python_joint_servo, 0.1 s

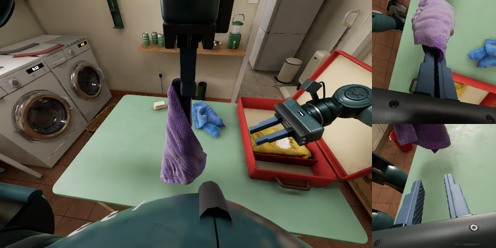R joints 76 67 -81 109 144 -65 -79, 377 -142 214, -22 86 -47, 97 26 1, 28. L joints 121 22 -76 105 125 -105 -169, 307 39 387, 0 1 -100, 99 14 1, 3. Torso joints 377. Base. Head 9 46. Camera 109 12 506, 69 10 -72, 15 -99 0
right.servo_j([1.331, 1.166, -1.413, 1.906, 2.506, -1.136, -1.371])
right.gripper.move(0.028)
left.servo_j([2.106, 0.375, -1.319, 1.837, 2.187, -1.841, -2.958])
left.gripper.move(0.003)
torso.move(0.377)
base.move(0.000, 0.000, 0.000)
head.move(0.149, 0.800)

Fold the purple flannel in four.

left.servo_j([2.106, 0.375, -1.318, 1.837, 2.187, -1.841, -2.960])
left.gripper.move(0.000)
